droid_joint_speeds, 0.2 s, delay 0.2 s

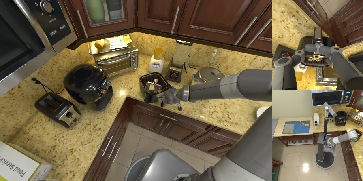R joints 5 32 36 128 -11 0 -116, 503 310 210, 26 44 -86, -86 51 0, 60, tips 0 -43 176, 30 -24 149, 0 40 178, -30 41 178. Torso joints 932. Base. Head 37 54. Camera -2 201 932, 47 36 -81, 60 -80 0

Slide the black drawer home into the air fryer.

[-0.11, 0.36, -0.15, -0.06, 0.61, -0.31, -0.60, 0.60, 0.000, 0.000, 0.000, 0.000, -0.003, -0.013, 0.000, 0.000, 0.000, 0.000, 0.000, 0.000, 0.000, 0.000, 0.000, 0.00, 0.00, 0.00]
